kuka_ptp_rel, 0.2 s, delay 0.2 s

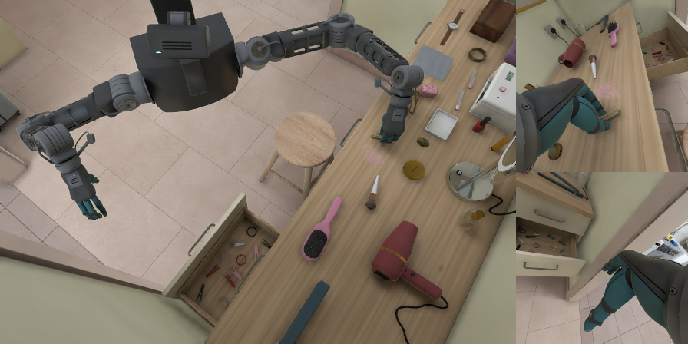R joints 0 80 41 128 86 -98 32, 391 -400 501, 0 0 -100, 100 0 0, 96, tips 15 -12 123, 21 106 124, 4 106 125, -13 107 122. L joints 61 92 -45 89 109 -74 -31, 480 558 428, 0 0 -100, -88 47 0, 3, tips 15 -33 125, 16 -60 126, 6 -43 74, -10 -40 67. Torso joints 245. Base. Camera 894 -40 1489, -38 12 -92, 34 94 -2

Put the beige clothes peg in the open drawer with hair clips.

R: PTP_REL {A1 0.00, A2 0.03, A3 -0.02, A4 -0.01, A5 0.00, A6 0.05, A7 0.02}
L: PTP_REL {A1 0.42, A2 -0.28, A3 0.53, A4 -0.08, A5 -0.35, A6 -0.85, A7 0.42}
L: GRIP(0.0)
L: SET_thumb({thumb_x 0.0, thumb_y -3.9, thumb_z -1.4})
L: SET_index({index_x 0.1, index_y 2.6, index_z -1.5})
L: SET_middle({middle_x 0.0, middle_y -0.1, middle_z -1.1})
L: SET_ring({ring_x 0.0, ring_y -0.1, ring_z -1.2})
